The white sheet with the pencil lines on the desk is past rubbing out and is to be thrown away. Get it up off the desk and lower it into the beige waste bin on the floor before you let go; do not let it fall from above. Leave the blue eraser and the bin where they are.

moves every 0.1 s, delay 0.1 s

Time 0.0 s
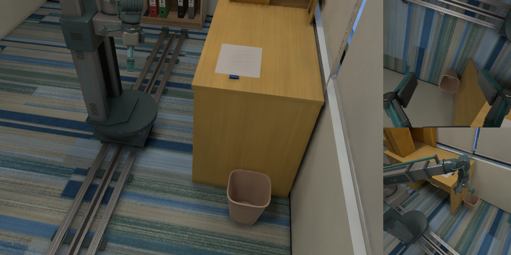C544 R446671507489598486486512598096e445621538

hold
R505501502499498500500
R513503504498495501500
R523505507496490501500
R531506510494486502500
R538508512493483502500
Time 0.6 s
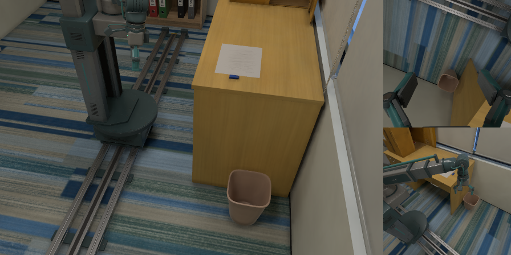C544 R453672509489598481477516596096e450623542

R543509514492481502500
R546510515491479502500
R548509516491479502500
R547509517491479502500
R547510518491479502500
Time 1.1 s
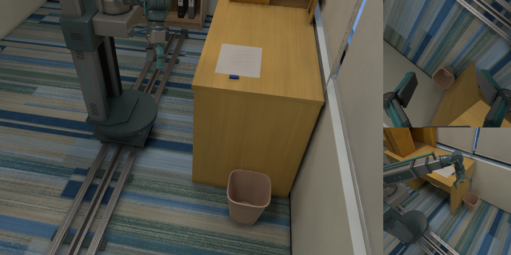C544 R472676515493594467450526583096e464628555

R546511520491478502500
R546511522491478502500
R545511523491479502500
R545511524491479501500
R544511525491479501500
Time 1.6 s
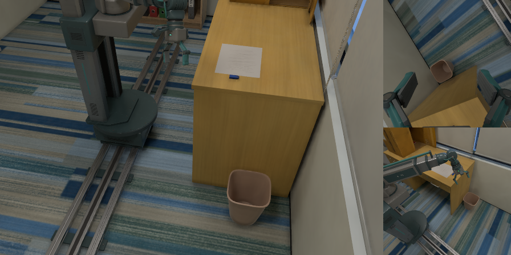C544 R491681524503589454427533559096e475634570

R543511526491479502500
R543511528491479502500
R542513529491479502500
R541513531491478502500
R540513532492478502500
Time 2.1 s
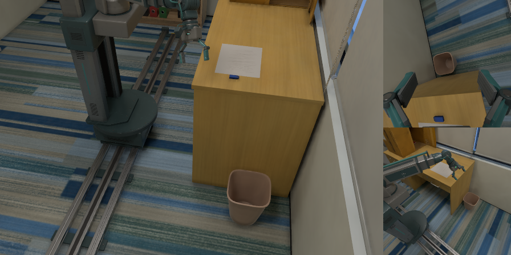C544 R509686536515582445411536529096e483642584

R540513533492478502500
R539513534492479502500
R538514535491479502500
R537514535491479502500
R536515537491478502500
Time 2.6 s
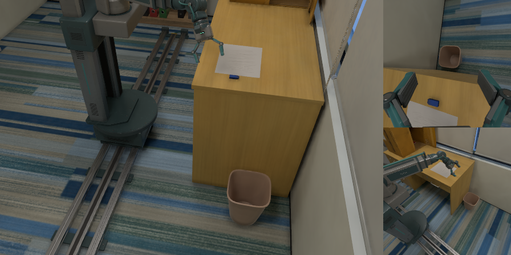C544 R524691548528577442406534500096e488648595

R535515538492478502500
R534516539492478502500
R533516540492479502500
R532517541491479502500
R531517542491479502500
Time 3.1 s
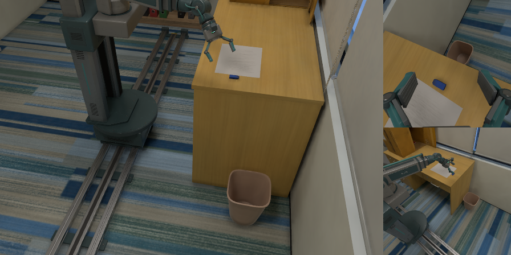C544 R539697565543571444410529467096e492656608

R530518543491478502500
R529518544492478502500
R528519544492478502500
R527520545492479502500
R525522545492479502500
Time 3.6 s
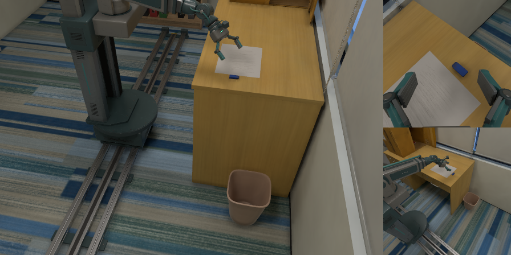C544 R552706585559565452426519435096e496666621

R523523544492479502500
R521524543492478502500
R519526541491478502500
R517525537492480502500
R514524533493482502500
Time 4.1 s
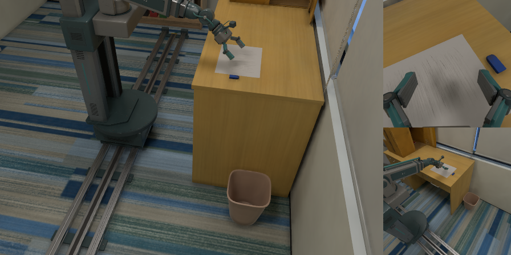C544 R561716602570561463449507414096e498676630

R510520526494485502500
R507515520496488501500
R504510513497492501500
hold
R501502502
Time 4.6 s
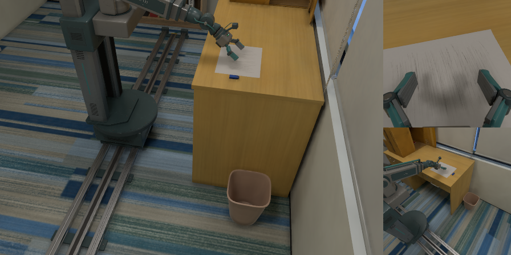C544 R564722610574561471463500407096e499681633

hold
hold
R500501500
R501503501
R502505501
R502506501
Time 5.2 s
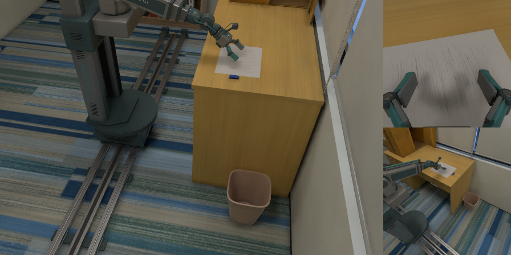C544 R565723611574561471464500407096e499682633

R502507501
R502507501
R502507501500499500500
R502507501
R502507500
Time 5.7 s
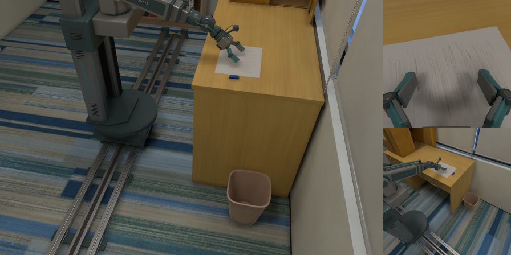C544 R566726611574561472464500407096e500684633

R501507500
R501507500
R500507500
R500507500
R500507500
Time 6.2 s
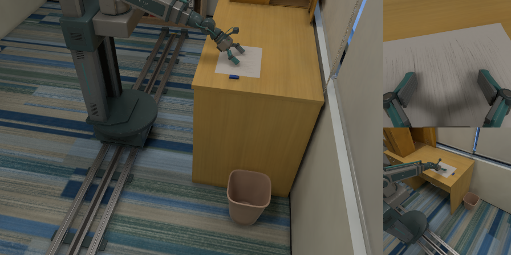C544 R566729611575560472465500406096e501686633

R500500500
hold
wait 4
R500502500
R500503500500500500490
R500503502
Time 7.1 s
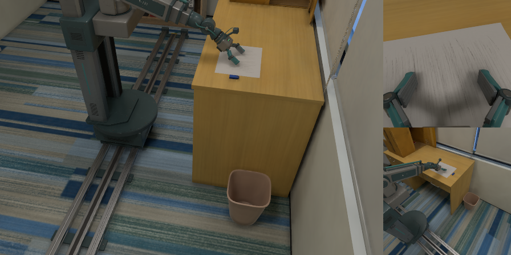C544 R566729611574561472465500406096e501686633

R501503505501500500490
R501502507501500501490
R501503509501500501490
R501502510501500501490
R501502511501500500490
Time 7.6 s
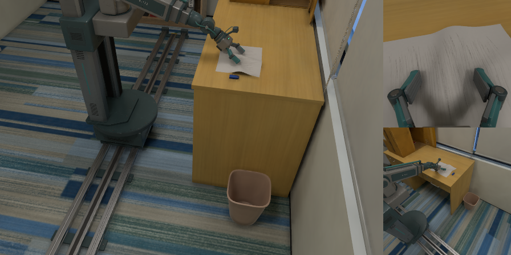C544 R566728613575560472465500406082e500686634

R501502511501500500490
R501502511501500500490
R502502512501501501490
R503502512501500501490
R504502513501500501490
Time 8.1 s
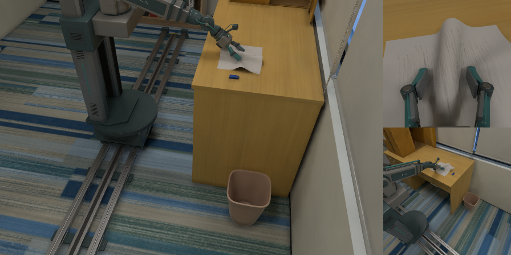C544 R566727618575560472465500406059e500685639

R504502513501500500490
R504503513501500500490
R503503511501500500490
R502503507501500501490
R502504503500500501490
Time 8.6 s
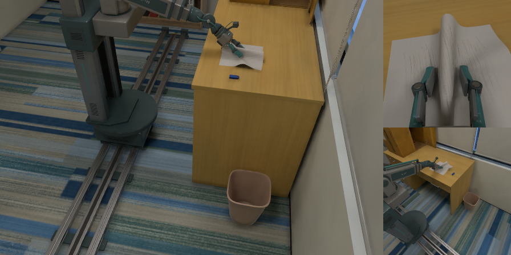C544 R567726623575560472465500406037e501685643

R502504501500500501490
R501504500501500501490
R501504500501500501490
R501504500501501501490
R501504500500500501492
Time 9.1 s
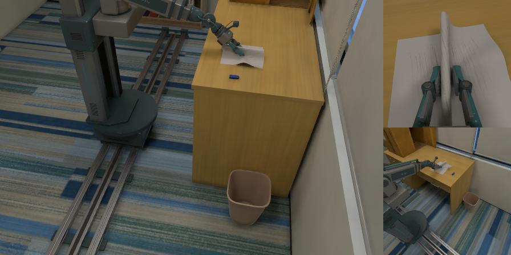C544 R567726623575560472465500406014e501685643

R501504500500500501494
hold
hold
R501496500
R501488500
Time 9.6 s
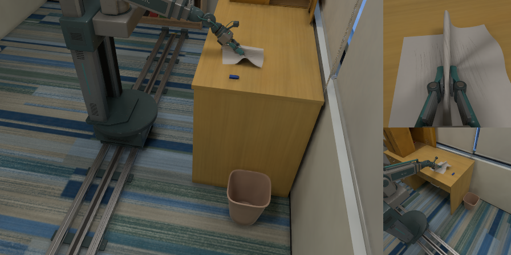C544 R567726623575560472465500406005e501685643

R501476500501500500500
R500465500
R500456500
R500450500
R500446500500500500495
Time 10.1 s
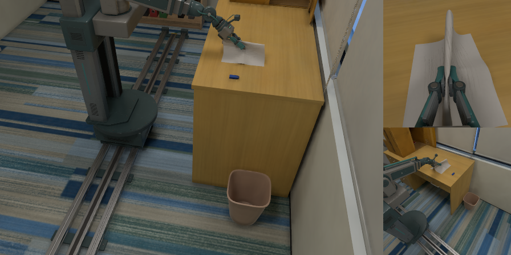C544 R568716623574561472465501406003e501676643

R500445500
R500447500
R501449500
R501456499
R501464499
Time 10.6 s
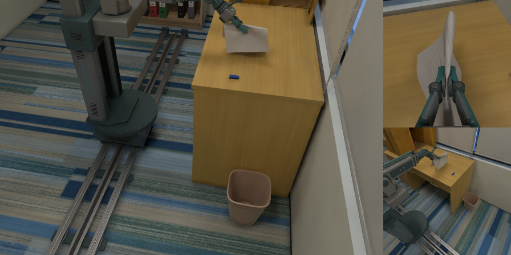C544 R568691623574561473465501406002e501655643

R500477499
hold
R500497500
hold
hold
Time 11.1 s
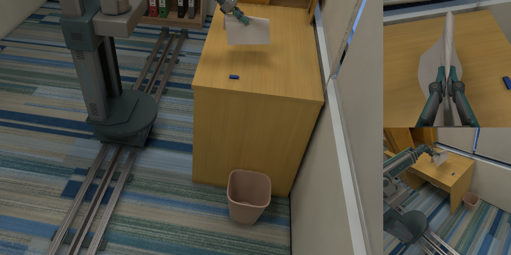C544 R568684623574561472465501406002e501650643

hold
B500499500
B500493499
B500484498
B500474497
B500464496
B500455495
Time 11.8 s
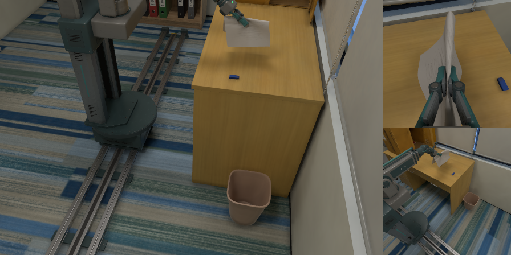C544 R566684614574561472464500407002e499650631

B500448494
B500443494
B500438493
B501435493
B502433493
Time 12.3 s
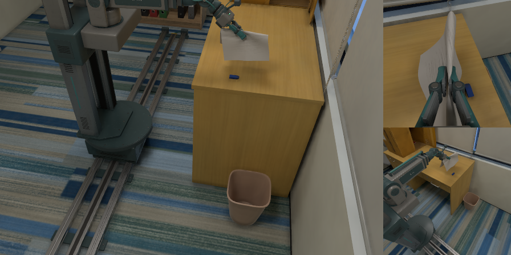C544 R559684579573561470462500408002e492650597

B502433492
B502435492
B502438493
B502442494
B503448494
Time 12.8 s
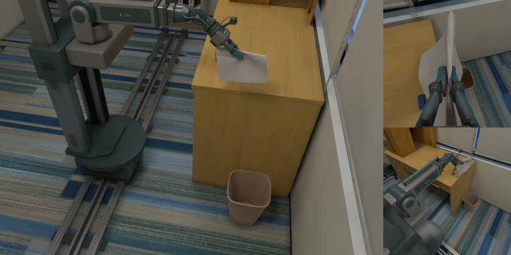C544 R551684543573561468460501408002e485650566

B503455495
B502463496
B501472497
B501482498
hold
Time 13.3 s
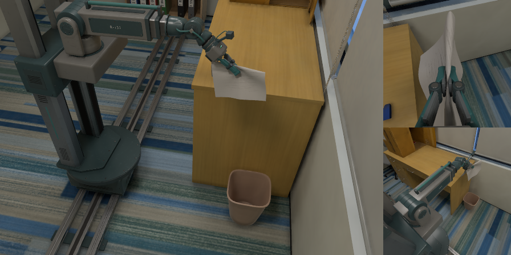C544 R545684515572561467458501409002e480650540

hold
hold
hold
hold
hold
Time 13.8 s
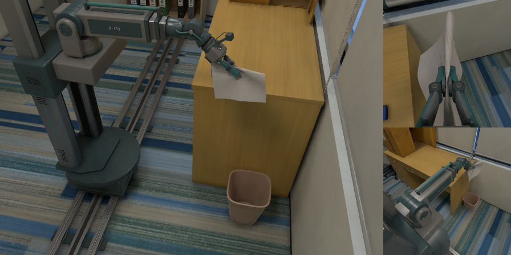C544 R545684515572561467458501409002e480650540

hold
R501502500
R504513499501500502500
R507527497503501505500
R510540496504501507500
R512547495505502509500
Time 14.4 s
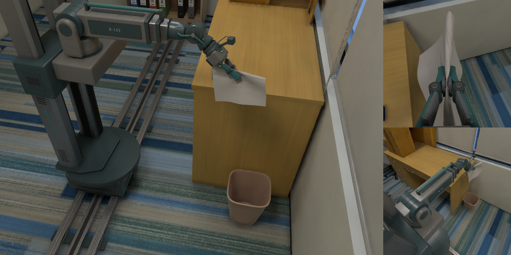C544 R547691514569565468457501410002e484654538

R514552495505502509500
R515556494505502510500
R516561494506502511500
R517564494506502512500
R517567494506502513500
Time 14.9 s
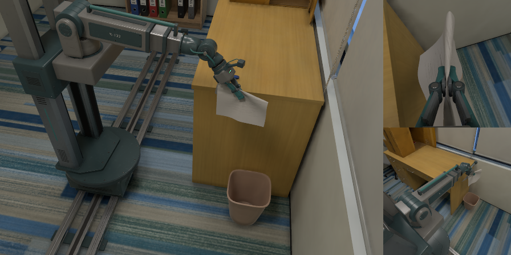C544 R554715512558576472455501411002e497669534

R518568493506502513500
R518568493507502512500
R518568493507502512500
R518568494507502512500
R517568494507502513500
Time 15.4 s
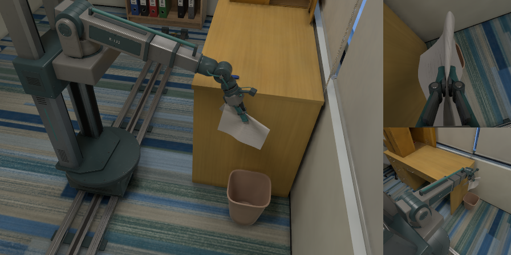C544 R562744509543588478452502412002e514688528

R518568494506502513500
R518568494506503512500
R518568493506503512500
R518568493507502512500
R517568493507502512500
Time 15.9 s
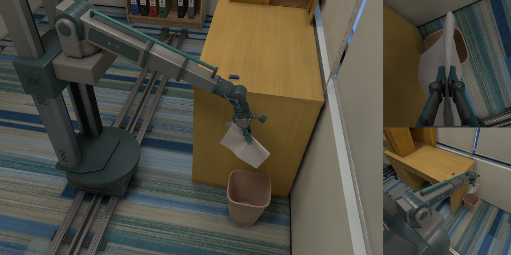C544 R569773506526595485449501414002e532710521

R516569494506502511500
R515569494505502510500
R513569494505501509500
R511569495505501509500
R510569495505501508500
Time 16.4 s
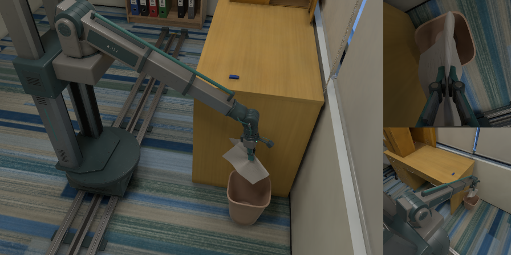C544 R575802504511599493447500415002e547735514

R508570496504500506500
R506570496503500505500
R504570498503500504500
R501570499502500504500
R499568501502500503500
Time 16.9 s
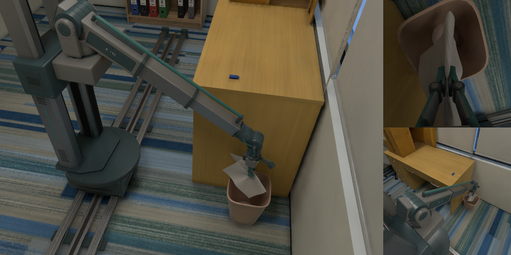C544 R578829502504600497446500416002e554756510

R496565502
R494561504501500502500
R493556505
R492552505
R492547505
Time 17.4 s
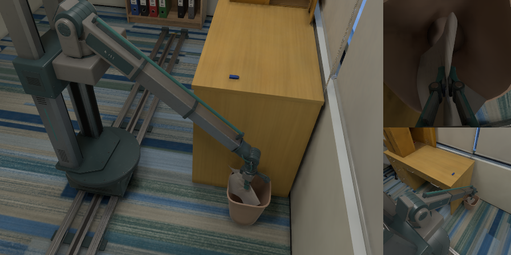C544 R576855503501600499447500415002e556781510

R492543504
R494538504501500500500
R494534504
R495529503
R495524503500500501500
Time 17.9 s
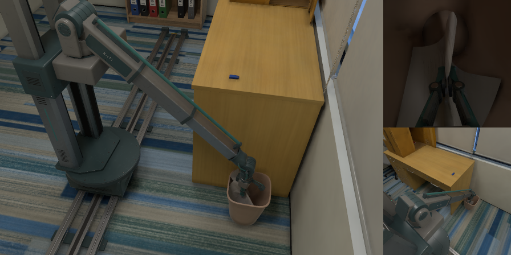C544 R573873505501600500447500415002e554800511

R496520502
R498512501
R499506501
hold
hold
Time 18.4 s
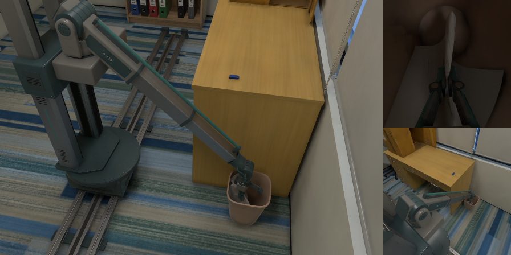C544 R572878506500600500447500415002e554805511

hold
R500500500500500500540
R500499500500500500540
R500498500500500500540
R500497500500500500540
R500495500500500500537
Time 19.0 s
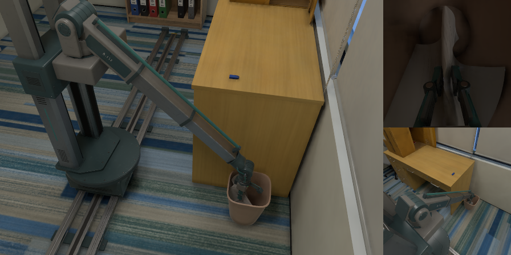C544 R572878506500600500447500415021e554805512

R501492500
R501485500
R500476500
R500463500
R499453500
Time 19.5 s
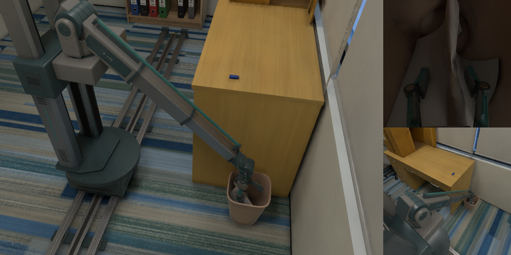C544 R572872506500600500447500415058e554797512

R499443500500500499500
R499436500499500498506
R498432500498500496500
R497431501496500494519
R496432503494500490500
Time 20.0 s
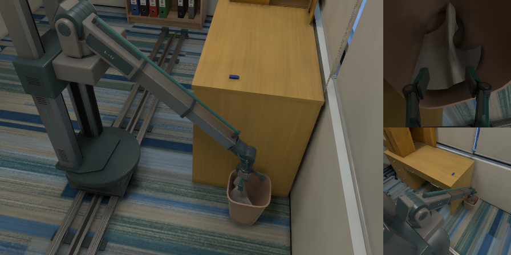C544 R572850506502600499447500415063e551778512

R495432503492500487519
R494435504491501485500
R494439503491501485514
R495448504492500486500
R495459503493500489500
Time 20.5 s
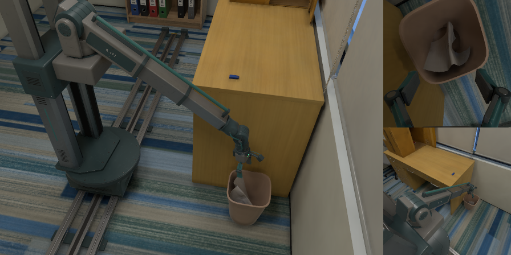C544 R570822507519597488446500416094e538753520

R497474502495500493500
R499487501
hold
hold
hold
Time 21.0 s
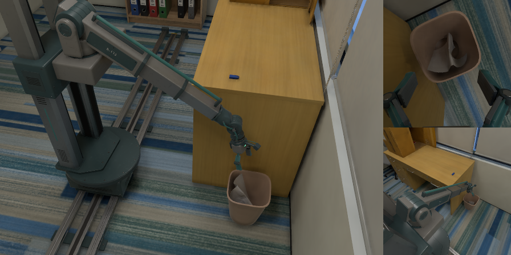C544 R568811508529594482446500416096e531744524

hold
hold
hold
hold
hold
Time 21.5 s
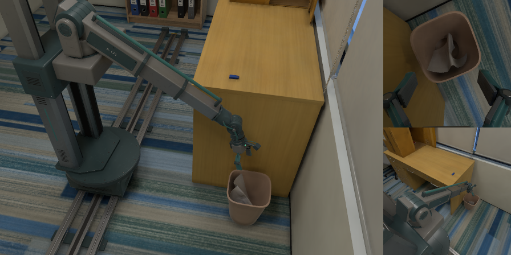C544 R568811508529594482446500416096e531744524

hold
hold
hold
hold
hold
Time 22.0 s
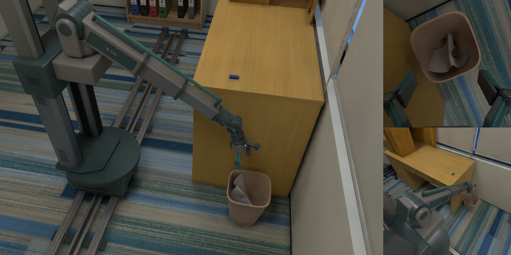C544 R568811508529594482446500416096e531744524

done
